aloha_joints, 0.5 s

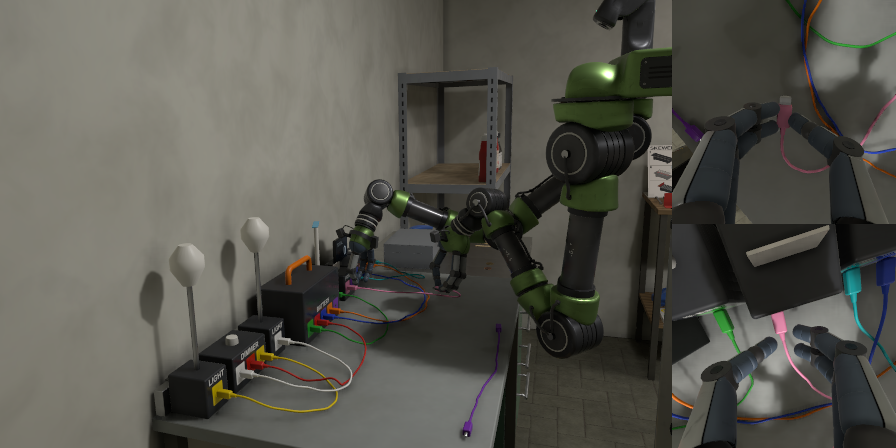R joints -27 45 68 28 -88 118, 673 122 66, 16 -6 -98, 1 -100 7, 17, tips 0 -16 144, 12 18 147, -12 18 147. L joints -28 -2 143 -16 -99 164, 424 132 82, 16 31 -94, 89 -46 0, 9, tips 0 13 144, 12 -13 145, -12 -13 145. Torso joints 565. Base. Camera -102 1402 526, 54 -82 -20, -84 -54 -4
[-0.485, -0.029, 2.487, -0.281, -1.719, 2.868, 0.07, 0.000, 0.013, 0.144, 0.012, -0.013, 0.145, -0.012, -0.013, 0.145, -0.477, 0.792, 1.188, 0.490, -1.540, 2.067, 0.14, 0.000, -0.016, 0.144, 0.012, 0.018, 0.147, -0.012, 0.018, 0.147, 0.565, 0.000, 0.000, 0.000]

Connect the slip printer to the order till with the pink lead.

[-0.485, -0.028, 2.485, -0.281, -1.718, 2.868, 0.00, 0.000, -0.021, 0.122, 0.012, 0.016, 0.129, -0.012, 0.017, 0.128, -0.446, 0.486, 1.817, 0.442, -1.704, 2.168, 0.17, 0.000, -0.019, 0.145, 0.012, 0.019, 0.146, -0.012, 0.019, 0.147, 0.565, 0.000, 0.000, 0.000]
